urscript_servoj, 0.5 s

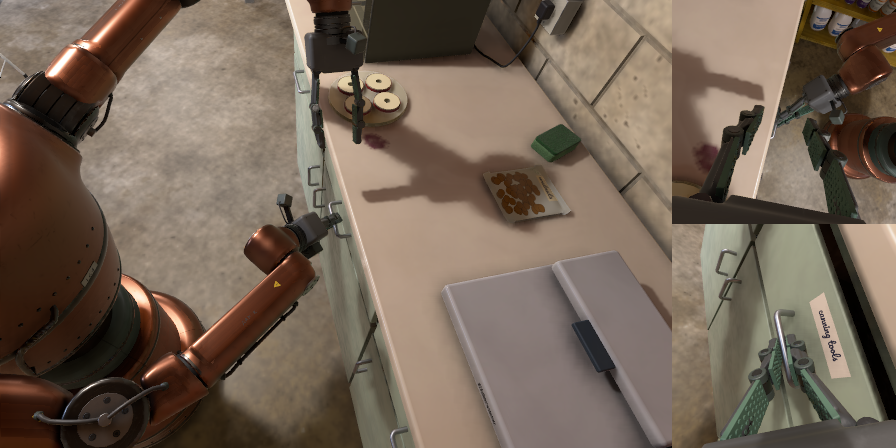R joints 84 -2 -71 57 -105 32 -70, 526 446 768, 15 79 -60, 56 43 71, 9. L joints -30 100 61 108 123 -81 -31, 511 478 1023, 30 -39 -87, -80 -60 0, 59. Torso joints 251. Camera 713 -62 1586, -18 52 -84, 91 41 6
servoj([1.4647, -0.0414, -1.2364, 1.0016, -1.8372, 0.5641, -1.2197]) # right
rq_move(238) # right
servoj([-0.5291, 1.7380, 1.0682, 1.8878, 2.1512, -1.4153, -0.5388]) # left
rq_move(146) # left
set_torso([0.251])

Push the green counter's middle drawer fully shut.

servoj([1.4647, -0.0518, -1.2331, 0.9822, -1.8310, 0.5616, -1.2302]) # right
rq_move(255) # right
servoj([-0.5303, 1.7386, 1.0639, 1.8836, 2.1514, -1.4127, -0.5444]) # left
